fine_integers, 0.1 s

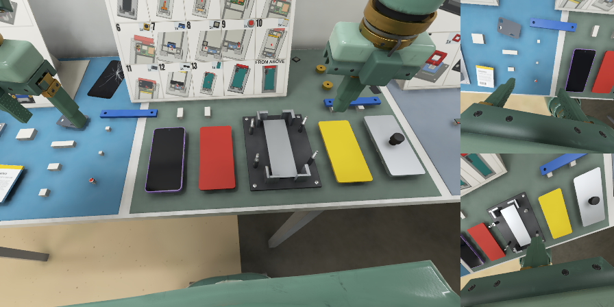R 416 -223 984, 0 1 -100, -21 -98 -1, 0. L 438 260 984, 0 0 -100, -21 -98 0, 86. Base. Camera 176 -9 1257, 51 -5 -86, -11 -99 0
41551,-22328,98388,-31165,3335,-42,0,43759,26036,98446,31220,-3359,67,8635,0,0,0

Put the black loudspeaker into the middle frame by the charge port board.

41536,-22195,98425,-31190,3338,-43,31,43747,26144,98420,31193,-3358,73,8635,-84,-1209,-53
